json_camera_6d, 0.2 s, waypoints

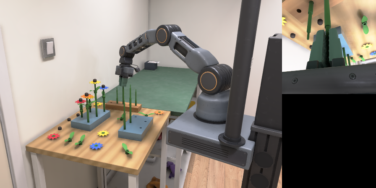R -108 -57 1411, -14 98 13, 79 20 -58, 6. Base. Camera 544, 1 -95 -31
{"arm": {"position": [-0.108, -0.057, 1.411], "rotation": [0.597, -0.023, 0.802, 0.789, 0.196, -0.582], "gripper": 0.006}, "base": [0.000, 0.000, 0.000]}

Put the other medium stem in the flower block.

{"arm": {"position": [-0.106, -0.084, 1.399], "rotation": [0.597, -0.023, 0.802, 0.789, 0.197, -0.582], "gripper": 0.000}, "base": [0.000, 0.000, -0.001]}
